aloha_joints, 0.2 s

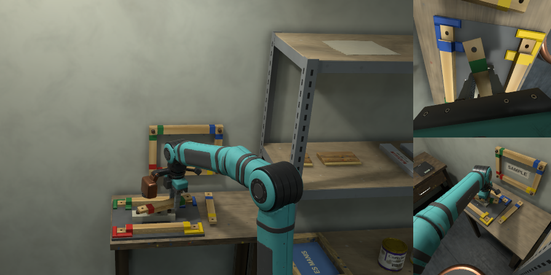R joints -41 2 106 -1 67 -88, 537 406 880, 7 5 -100, -78 -63 -9, 29. Base. Camera -1076 93 1882, 91 11 -40, 15 -99 5
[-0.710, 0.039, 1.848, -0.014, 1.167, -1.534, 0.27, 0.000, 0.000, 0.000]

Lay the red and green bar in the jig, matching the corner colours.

[-0.796, 0.116, 1.757, 0.021, 1.195, -1.909, 0.00, 0.000, 0.000, 0.000]
